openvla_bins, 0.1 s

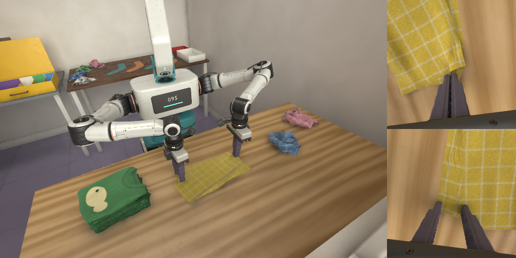R -60 199 817, 6 81 58, 49 48 -73, 39. L 204 118 904, 6 81 58, -35 -53 77, 2. Base. Camera 1450, -6 -81 -59

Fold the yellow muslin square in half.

128 128 127 128 128 128 58 128 128 128 128 128 128 0 128 128 128
